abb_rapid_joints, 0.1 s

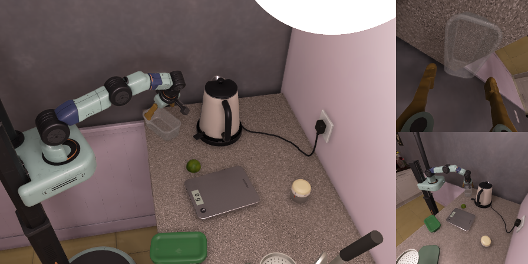R joints 5 68 40 29 81 70, 458 71 105, -7 49 -87, -99 -14 0, 100. Torso joints 830. Camera -62 -942 1080, 41 59 -70, 82 -57 0
MoveAbsJ [5.2,68.1,40.0,29.0,80.6,69.8], vmax, fine, tool0;
g_MoveTo 99.6;
Set_torso [830.5];

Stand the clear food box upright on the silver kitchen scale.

MoveAbsJ [4.9,69.7,40.0,29.2,79.0,69.3], vmax, fine, tool0;
